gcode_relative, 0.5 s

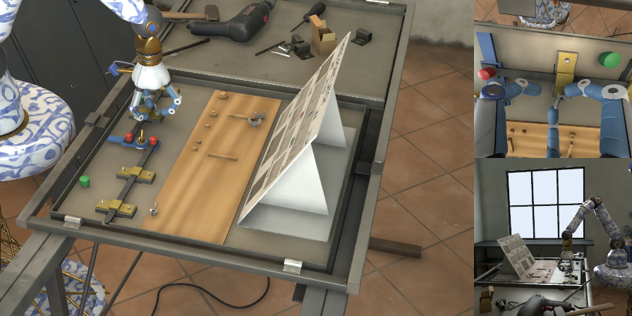R 410 144 931, 0 -1 -100, 41 91 -1, 40, tips 0 -28 133, 24 14 133, -24 15 133. Base. Camera 1014 -1362 2024, -20 77 -61, 97 26 1

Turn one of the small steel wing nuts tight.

G91 G1 X-0.6 Y29.3 Z-0.4 A0.0 B0.0 C0.0 S39.9
